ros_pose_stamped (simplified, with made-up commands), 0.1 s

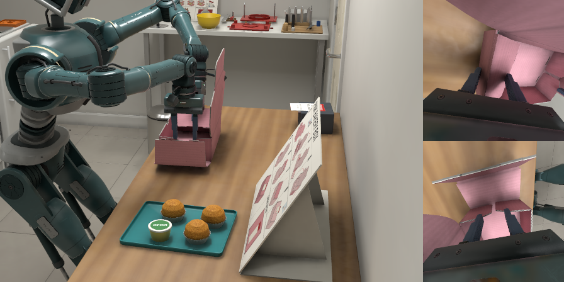R 444 -123 87, 1 0 -100, -100 -3 -1, 47. L 437 101 61, 4 -30 -95, 1 -95 30, 53. Base. Camera 762 -1706 723, -14 92 -38, 99 15 0
right_pose: {position: {x: 0.4438, y: -0.1234, z: 0.0869}, orientation: {x: -0.719, y: 0.695, z: -0.004, w: 0.003}}
right_gripper: {position: 0.0465}
left_pose: {position: {x: 0.4373, y: 0.1011, z: 0.0613}, orientation: {x: 0.988, y: 0.010, z: 0.017, w: 0.150}}
left_gripper: {position: 0.0528}
base: {forward: 0.0000, left: 0.0000, turn_left: 0.000}

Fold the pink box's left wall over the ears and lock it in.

right_pose: {position: {x: 0.4423, y: -0.1236, z: 0.0781}, orientation: {x: -0.720, y: 0.694, z: 0.000, w: -0.001}}
right_gripper: {position: 0.0473}
left_pose: {position: {x: 0.4399, y: 0.1028, z: 0.0514}, orientation: {x: 0.994, y: 0.007, z: 0.066, w: 0.089}}
left_gripper: {position: 0.0454}
base: {forward: 0.0002, left: -0.0001, turn_left: 0.000}
